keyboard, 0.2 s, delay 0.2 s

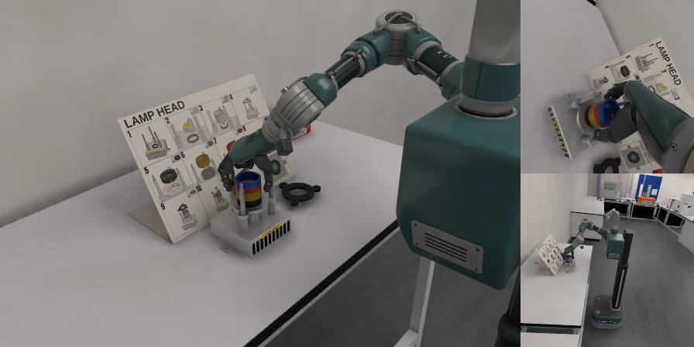R -45 513 883, -2 99 17, -99 -4 15, 66, tips 15 7 124, 23 87 126, 6 87 125, -10 40 66, -21 39 60. Base. Camera 643, -2 48 88, 100 4 0

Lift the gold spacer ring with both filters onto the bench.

-
